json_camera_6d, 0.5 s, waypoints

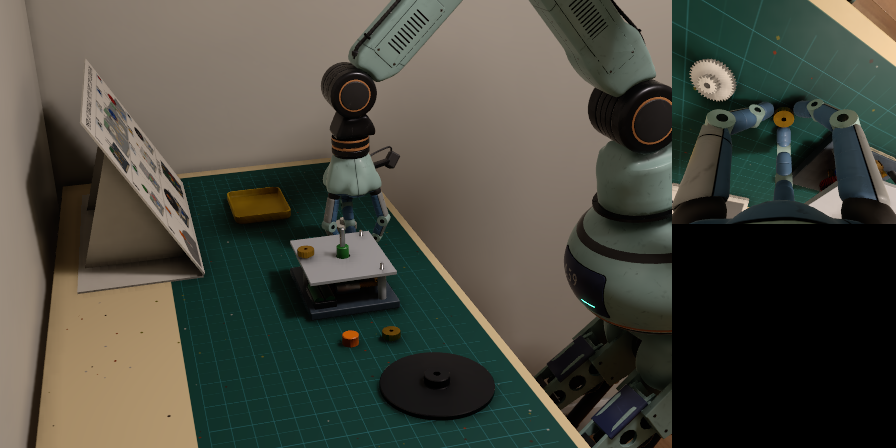R 30 25 1473, 4 92 40, 19 39 -90, 28, tips 0 -22 146, 20 10 146, -19 10 146. Base. Camera 621, -3 -92 -40
{"arm": {"position": [0.030, 0.025, 1.473], "rotation": [0.980, -0.115, 0.160, 0.192, 0.385, -0.903], "gripper": 0.028, "thumb": [0.000, -0.022, 0.146], "index": [0.020, 0.010, 0.146], "middle": [-0.019, 0.010, 0.146]}, "base": [0.000, 0.000, 0.000]}

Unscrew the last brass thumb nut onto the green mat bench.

{"arm": {"position": [0.023, -0.006, 1.448], "rotation": [0.983, 0.038, -0.179, -0.180, 0.403, -0.898], "gripper": 0.033, "thumb": [0.000, -0.024, 0.146], "index": [0.022, 0.012, 0.146], "middle": [-0.021, 0.011, 0.146]}, "base": [0.000, 0.000, 0.000]}
